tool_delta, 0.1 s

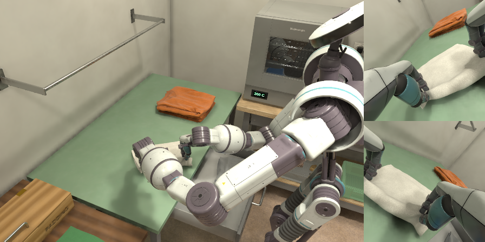R 36 1083 1236, -3 100 5, -33 -5 94, 0, tips 21 44 153, 30 65 154, 6 63 154. L -171 1088 1167, -1 100 5, 32 5 -95, 1, tips 21 -46 154, 30 -68 155, 6 -67 155. Base. Camera 1938, 1 57 82, 100 -1 0

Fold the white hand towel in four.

R499503485497499500501t503526490i499482492m500491496 L500496484502501500499t503470488i499520491m501510495 B500500500
